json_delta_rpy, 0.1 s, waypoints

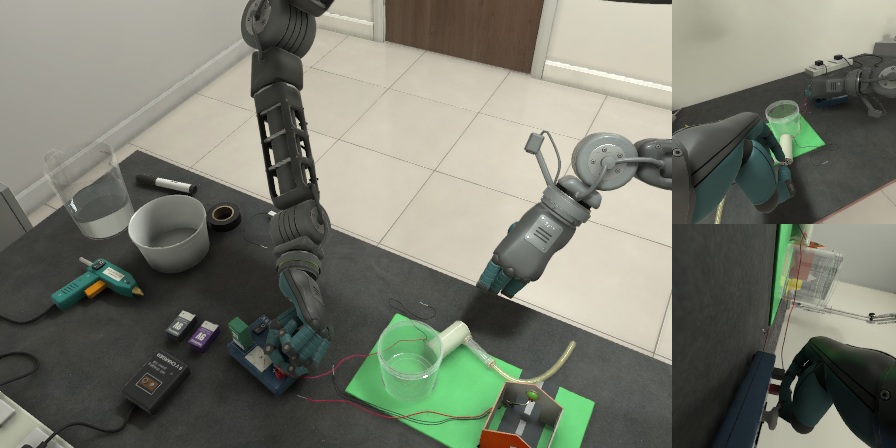R 618 -146 46, 93 -10 -37, 17 97 15, 0, tips 17 39 107, 19 51 108, 7 45 63, -10 43 56. L 358 47 89, -1 -37 -93, -100 5 -1, 2, tips 18 -34 106, 18 -59 108, 6 -43 74, -10 -40 66. Base. Camera 902 185 740, -57 -42 -70, -53 84 -7

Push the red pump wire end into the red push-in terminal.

{"right": {"position": {"x": -1.5, "y": -1.1, "z": 0.1}, "rotation": {"roll": 0.1, "pitch": 0.2, "yaw": 0.0}, "thumb": {"thumb_x": 1.4, "thumb_y": 7.0, "thumb_z": -5.0}, "index": {"index_x": 0.8, "index_y": -5.0, "index_z": -5.5}, "middle": {"middle_x": 0.0, "middle_y": -0.5, "middle_z": 4.5}, "ring": {"ring_x": 0.0, "ring_y": -2.0, "ring_z": 4.0}}, "left": {"position": {"x": -0.3, "y": 0.4, "z": 0.5}, "rotation": {"roll": 0.2, "pitch": 0.0, "yaw": -0.1}, "thumb": {"thumb_x": -0.7, "thumb_y": 0.1, "thumb_z": 0.5}, "index": {"index_x": -0.2, "index_y": -0.2, "index_z": 0.1}, "middle": {"middle_x": 0.0, "middle_y": 0.0, "middle_z": 0.1}, "ring": {"ring_x": 0.0, "ring_y": 0.0, "ring_z": -0.5}}, "base": {"forward": 0.2, "left": -0.6, "turn_left": 0.0}}
